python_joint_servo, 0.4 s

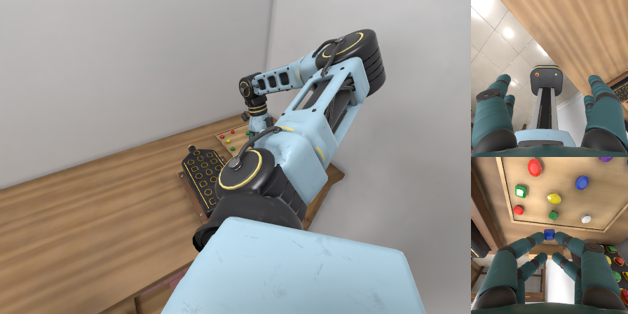R joints 55 127 -91 93 -70 82 -92, 79 -619 85, -30 22 -93, -61 -79 1, 13, tips 18 -15 130, 19 15 131, -19 12 130, -19 -11 130. L joints 127 3 -99 68 -54 98 -26, 445 -37 347, 0 0 -100, 0 -100 0, 112, tips 19 66 131, 19 -66 131, -19 -66 131, -19 66 131. Torso joints 601. Base. Head -77 44. Camera 70 -82 565, 15 -70 -70, -98 -22 0
right.servo_j([0.967, 2.221, -1.589, 1.627, -1.225, 1.435, -1.603])
right.gripper.move(0.013)
right.move_thumb(0.018, -0.015, 0.130)
right.move_index(0.019, 0.015, 0.131)
right.move_middle(-0.019, 0.012, 0.130)
right.move_ring(-0.019, -0.011, 0.130)
left.servo_j([2.210, 0.056, -1.731, 1.182, -0.935, 1.711, -0.452])
left.gripper.move(0.112)
left.move_thumb(0.019, 0.066, 0.131)
left.move_index(0.019, -0.066, 0.131)
left.move_middle(-0.019, -0.066, 0.131)
left.move_ring(-0.019, 0.066, 0.131)
torso.move(0.601)
base.move(0.000, 0.000, 0.000)
head.move(-1.351, 0.775)

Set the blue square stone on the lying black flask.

right.servo_j([0.954, 2.366, -1.484, 2.094, -1.181, 1.399, -1.178])
right.gripper.move(0.000)
right.move_thumb(0.018, -0.013, 0.130)
right.move_index(0.019, 0.013, 0.130)
right.move_middle(-0.019, 0.011, 0.130)
left.servo_j([2.211, 0.055, -1.731, 1.182, -0.935, 1.710, -0.452])
head.move(-1.349, 0.776)
